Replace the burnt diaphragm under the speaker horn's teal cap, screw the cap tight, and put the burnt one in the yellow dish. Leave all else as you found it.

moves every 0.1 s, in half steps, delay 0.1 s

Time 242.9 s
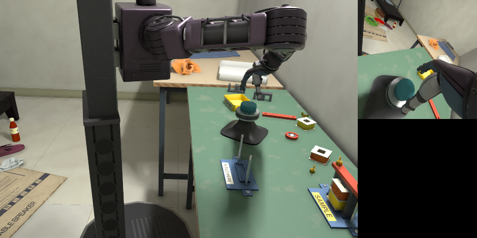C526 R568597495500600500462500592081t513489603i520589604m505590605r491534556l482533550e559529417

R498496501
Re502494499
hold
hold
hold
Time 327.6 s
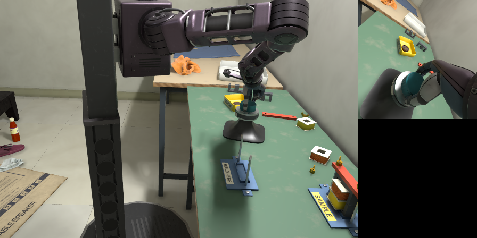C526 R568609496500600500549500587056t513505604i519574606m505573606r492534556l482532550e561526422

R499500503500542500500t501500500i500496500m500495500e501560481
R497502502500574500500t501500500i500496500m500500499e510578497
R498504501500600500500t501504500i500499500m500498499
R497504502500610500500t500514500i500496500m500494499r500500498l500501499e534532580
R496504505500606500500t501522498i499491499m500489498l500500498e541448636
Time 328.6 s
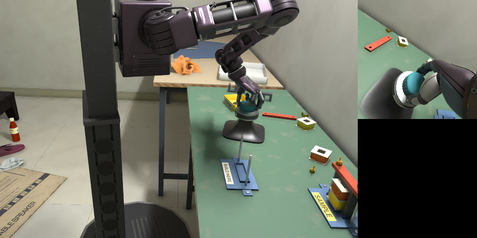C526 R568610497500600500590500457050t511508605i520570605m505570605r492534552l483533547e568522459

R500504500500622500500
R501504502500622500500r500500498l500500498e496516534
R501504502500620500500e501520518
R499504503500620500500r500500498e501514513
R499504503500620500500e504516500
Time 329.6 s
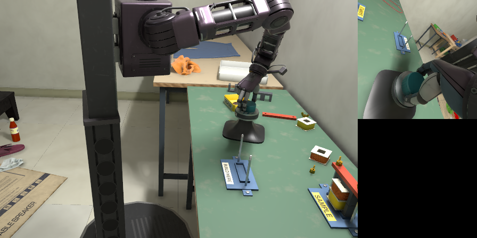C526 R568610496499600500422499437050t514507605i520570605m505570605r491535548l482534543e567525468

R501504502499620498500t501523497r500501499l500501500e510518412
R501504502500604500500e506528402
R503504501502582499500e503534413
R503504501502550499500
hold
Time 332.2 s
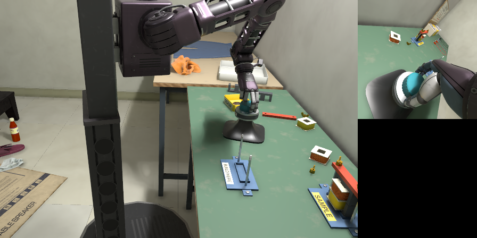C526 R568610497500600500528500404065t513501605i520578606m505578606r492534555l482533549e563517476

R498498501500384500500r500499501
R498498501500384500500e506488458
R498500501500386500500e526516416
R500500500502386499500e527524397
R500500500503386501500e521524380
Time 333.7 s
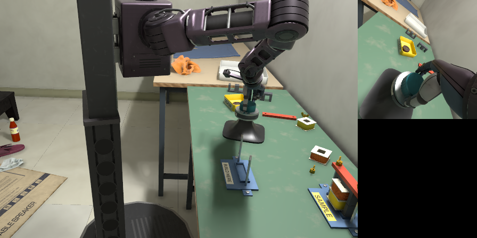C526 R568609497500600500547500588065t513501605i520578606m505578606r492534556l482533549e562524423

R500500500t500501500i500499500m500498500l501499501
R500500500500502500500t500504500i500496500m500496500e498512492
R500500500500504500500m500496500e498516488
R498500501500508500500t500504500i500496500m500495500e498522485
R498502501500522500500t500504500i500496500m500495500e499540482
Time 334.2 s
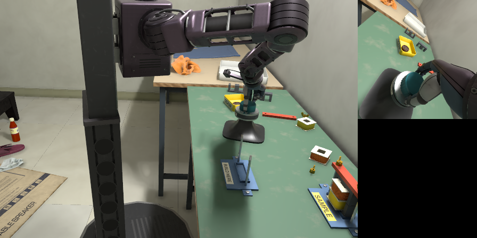C526 R568610496500600500549500587058t513504605i520575606m505574606r492533556l482533550e561526422

R497506502500542500500i500496500m500495500e502564483
R497510502500570500500t500499500i500496500m500495500e507592496
R498512501498590501500t500501500i499500500m500499500e519580529
R498514501498600501500t501519499i499492500m500492498r500501498l500500499e530546566
R495514503500598500500t503537492i498483498m499483495r500500497l500500498
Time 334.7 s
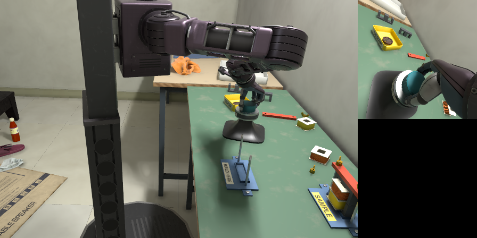C526 R568611496499600500585500552054t512505605i520571606m506571605r492533556l482533550e563541421

R497518502500596500500t505548484i498476495m499477493e537432649
R500522500498592501500m499476493r500500498l501500498e521394679
R502522496496586500500t509546483i498476495m499474493r500500498l501500498e503410659
R501522495497580502500r500500498e494454614
R501522495498562501500r500500498l500500498e494484575
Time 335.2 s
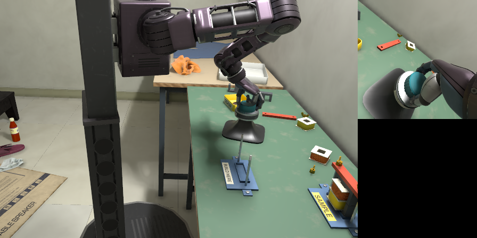C526 R568612497501600501598499479048t502509603i522568605m506571604r492534552l483533547e569526453

R503502498500476500500e504512470
Rr500500498l500500498
hold
Rt508547483m499476493r500500498l500501498
hold
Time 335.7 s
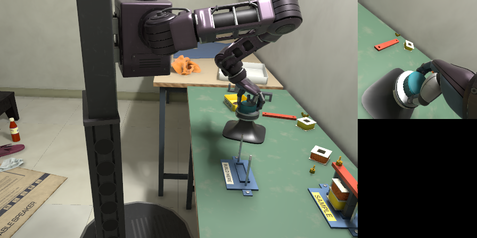C526 R569611497501600501599499483049t507508604i521568605m505570605r492533549l482533545e569526454

R498506504498500501500t506547483r500501499
R499514503499502503500e499502514
R499520503498504504500e500498521
R498528501498506504500t506546484r499501499l500501499e500504525
R498530501499510503500t511546483e499508531
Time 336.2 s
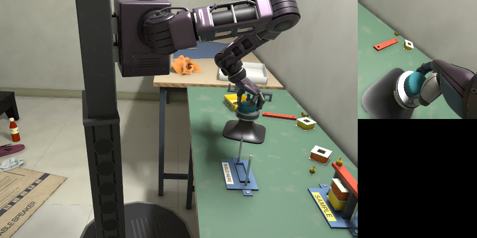C526 R569612497501600500598499480048t505508604i521568605m505570605r492534548l482534543e568525456

R500532500499520503500e499504535
R500532500500528504500e498506538
R499532498499534505500r500501499e498510538
R499532498499536505500e496508541
R498530497501534506500e497508532
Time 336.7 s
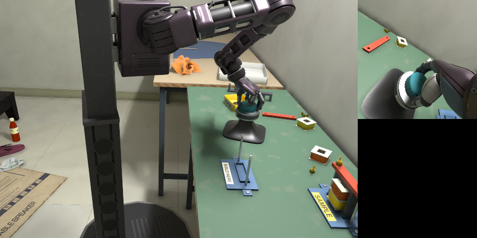C526 R569612498502600500592498461047t499510602i523567605m507571604r491535547l482535543e567522463

R498530497501528506500t517545485m497474493r500501500e500514521
Re503518510
R498530497499508507500
hold
hold
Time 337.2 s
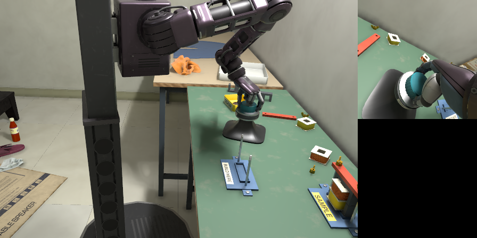C526 R569612498503600499585497448046t497510602i523567605m507571604r491536547l482535543e566521468

R497516495502492508500t515537491i496483497m498479495
R497504495502480508500t506515499i498494499m499491499
R498500497501472506500t499499499i500501500m500501500
R496500498500470504500t497498499i501502500m500503500
R497498499501470502500t496497498i501504500m500505500
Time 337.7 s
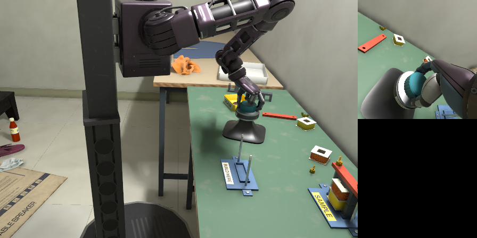C526 R569612497501600500592499460051t500507602i522569605m507572604r491536547l482535543e566519466

R497498499501472502500t504488500i499511500m500513500r500500502l500498502
R498494501501468502500t510492502i498511500m499510501r500500503l500499504
R496490500500464500500t512497503i498504501m498503501r500498506
R496490500500466500500t509502502i498499500m498494500r500499504l501500502
R497492499500472500500t506503501m499494500l500500503
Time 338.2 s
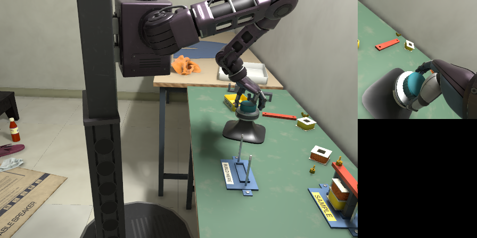C526 R568610497500600500599500487069t508499604i521579605m506582605r492535551l482533546e566517461

R498496501500484500500r500500502
hold
Rt501501500l501500501
R499500503500500500500r500500501l501500501
hold
Rr500499501
R498500501t500505500i500493500m500495500r500499501
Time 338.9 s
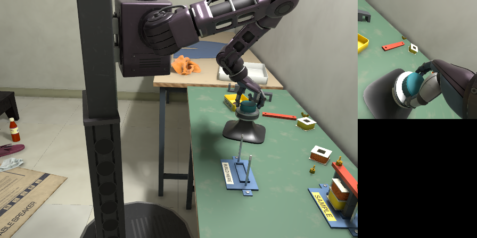C526 R568610497500600500600500497063t512502604i520577605m505577605r492535555l482533549e565515458

R499502498
Rt500505500i500494500m500495500
Rt500505500i500494500m500495500
R498502501500502500500t500500501i500499500m500495500
Rt500501500m500499500
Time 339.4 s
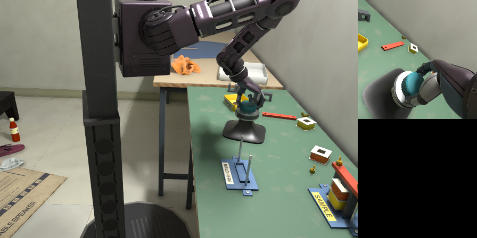C526 R568610496500600500600500496053t513506604i520571605m505571605r492534555l482533549e565515458

R498506501500502500500t501519499i499491500m500493499r500500499e500502509
R498512501500502500500t503538491i498482498m500485496r500500497l500500498
R498518501500504500500t505549483i498475495m499478493
R498524501498506501500t505547483
R498526501498514501500t506547482i498474494m500477493r500500498l501500498
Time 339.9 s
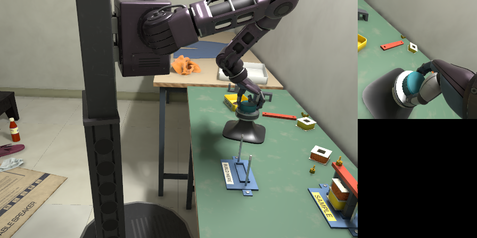C526 R568611496500600501600500494049t512508605i520569605m505569604r492534553l482533548e566516459

R498526501498528501500t506547482r500500498
R499524503499536503500r500500498l501501498
R499524503499540503500
R499524503499542503500t508547483i496476495r500500498l500500498
R499522503499542503500
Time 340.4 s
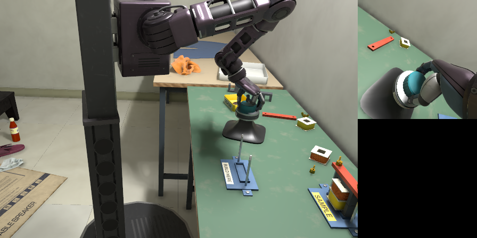C526 R568611496501600500595499469048t507508604i522568605m506569604r492534551l483534545e566519463

R498524501499540503500e501518527
R500524500499538503500t510547483m498477494r500501498l500501499e496508537
R500524500499530503500e495504532
R498524501499518503500e498510522
hold
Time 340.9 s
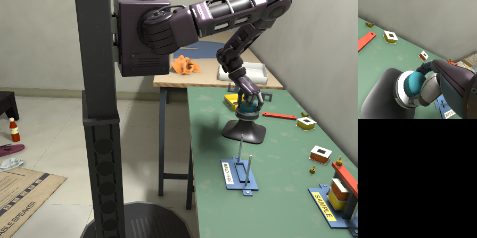C526 R569612497501600500582499443048t505509603i521568605m505570604r492534548l482535544e565519468

hold
hold
R500514500499498503500t505526496i498487499m500488498
R500506500499496503500t499500500i500499500m500499500
R498504501501494502500t499498500i500502500m500502500
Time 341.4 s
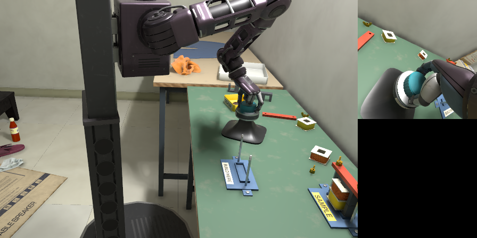C526 R569611497500600500581499442049t506508604i521569605m505570604r492534548l482535543e565518469

R498502501501494502500t499497499i500504500m500504500
R497500499501494502500t502490499i500510500m500510500r500500502l500500501
R497498499t505492500i499511500m500510501l500499503
R496494500500496500500t506497501i499510500m500503501r500499505
R496490500t505503501i499500500m500497500r500499503l501498503
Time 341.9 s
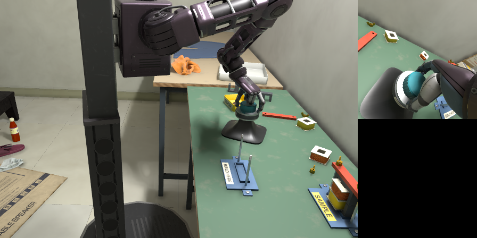C526 R569611496499600500584501445069t508498603i521579605m505580605r492534550l482534545e565518468

R496488500500496500500t503504501i500496500m500496500l501499503
R498490501r500500502
Rt501502500
Ri500499500r500500502l500500501
Rl500500501
Rr500500501l500500501
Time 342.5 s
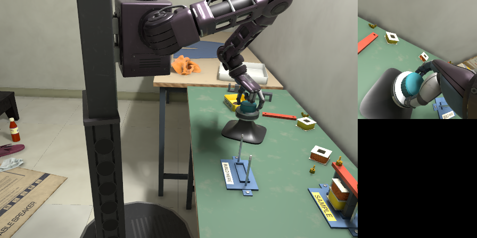C526 R568609496499600500585501447061t512503604i520576605m505576605r492533554l482533549e565516467

Rr500500501
Rt500507500i500493500m500495500
hold
Ri500494500m500495500
R498500501499502498500t500500501i500499500m500495500
Rm500495500
R498502501500504500500t501519498i499491500m500493499r500501499l500500499
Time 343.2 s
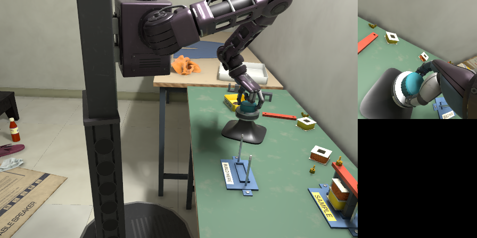C526 R568609496500600500585500447053t512505604i520571605m505571605r492533555l482533550e565516467

R497504502500508500500t503538491i498482498m500486497r500500498l500500498
R497508502500512500500t505550482i498475496m500479494r500500497
R498510501500524500500i498475495m500478493l501500498
R500514500500542500500i498473494m499476493r500500498l501500498e497506527
R500516500500564500500r500500498e495508535
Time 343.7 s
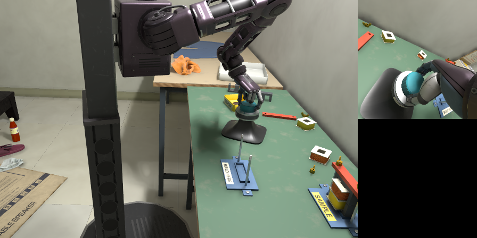C526 R568610496500600500579500439049t511509605i521570605m506570605r492534553l482533548e565517468

R500518500499582503500r500500498l500500498e497516532
R500518500499594503500e498518529
R500518500501600502500t507547482i496475495r499500498l500500498e502524520
R500518500500600500500e507530505
R498518501501596502500e513536490
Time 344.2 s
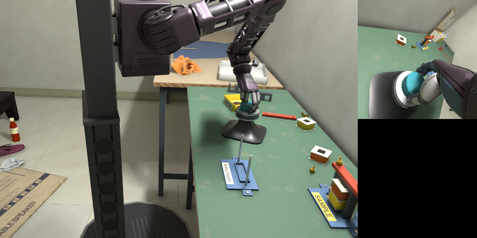C526 R568610496500600500524500403049t510508604i521569605m505570604r492533550l482533545e564518475

R500518500501588502500m500477494r500501499l500501499
R500518500501580502500
R500518500500574500500
R500518500500568500500
R500518500501562502500r500501499l500501499
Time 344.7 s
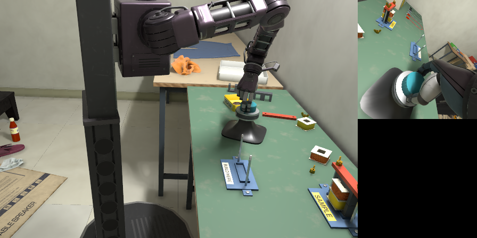C526 R568610496500600500454500411049t511508604i520570605m504569604r492534548l482534544e566524471

R501518497501556502500
R501518497500552500500
R501518497500548500500
R501518497500542500500
R501518497500538500500r500501499
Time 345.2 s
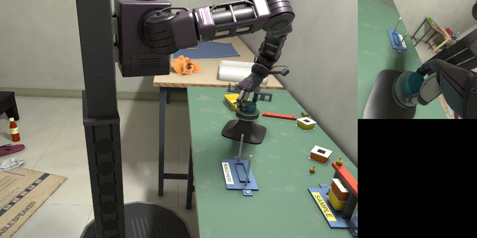C526 R568610496500600500419500442049t511508604i520570605m504569604r492535547l482535543e568526464

R499518498500530500500
hold
R499518498500506500500
hold
hold
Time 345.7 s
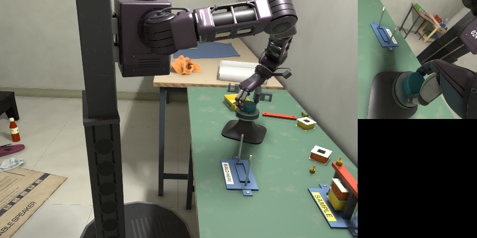C526 R568610496500600500409500459049t509508604i520569605m505570604r492536547l482535543e568527461

R499518498500516500500e502506499
R499520498500532500500
R499520498499546498500
R497520499499554498500e505518456
R497520499500558500500e505526444
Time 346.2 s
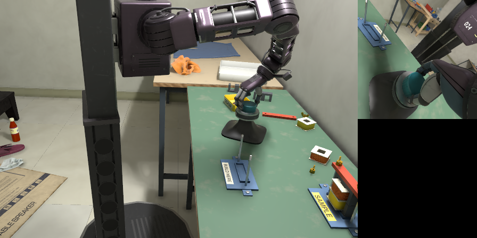C526 R568610496500600500402500479048t507508604i521569605m505570604r492536547l482535543e569526458

R497520499500558500500e504536434
R498520501500556500500e501540433
R497520502500554500500t512548483e499536441
R498518504500542500500e498530455
R501518502497528499500e499524473
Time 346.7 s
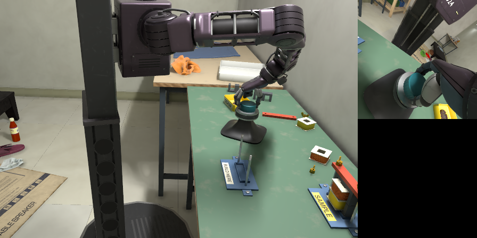C526 R568611496500600501403500524047t498509602i521567605m506570605r492536547l482535543e569532444

R501518502497518499500
R501516502499516498500
R501516502499518498500t519546485
R502516499499516498500
R502516499499512498500
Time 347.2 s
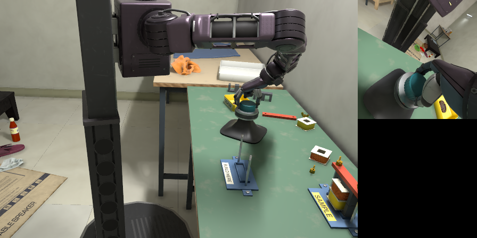C526 R567611496500600501407499537045t494510601i522566605m507570605r492536547l482535543e568534439

hold
hold
R503508501t516535493i497484497m498482496
R503504501t506513500i499494499m499493499
R503502501t500499500i500501500m500501500
Rt500497499i500503500m500503500
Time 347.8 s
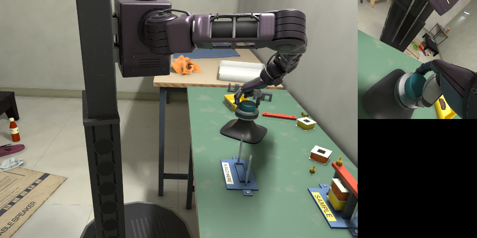C526 R567611496499600501408499540046t493510601i522566605m507571605r492536547l482535543e568534438

R501502502t500495499i500505500m500504500
Rt510482501i499516500m499516500r500500503l500500502
Rt514483503i499521499m499520500r500499503l500499503
R498496501t515489503i498512500m499513500r500498506l501498505
R498480504t511499502i498502500m499500500r500499504l500499503
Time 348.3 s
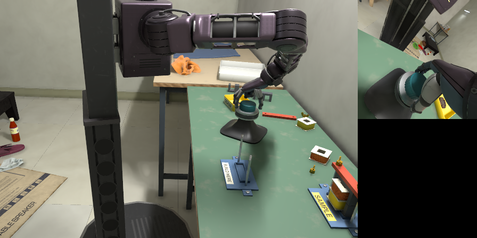C526 R568611496500600500409500540078t500495602i522583605m506587605r492535549l482535544e568533437

R498462508i499496501m499493500r500500503l500500503
R497438511t504502501r500500502l500500502
R499420510i500499500m500497500
R499412505r500500502
R498416504l500500501
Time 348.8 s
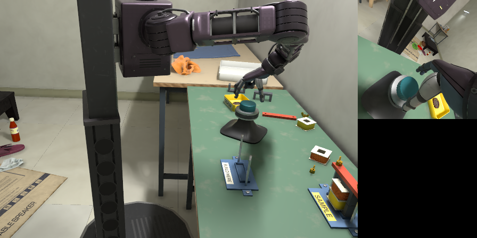C526 R568600497500600500409500541079t512493604i520584606m505585605r492534554l482533549e567527436

R498432501r500500501
R498452501
R499474503
hold
hold
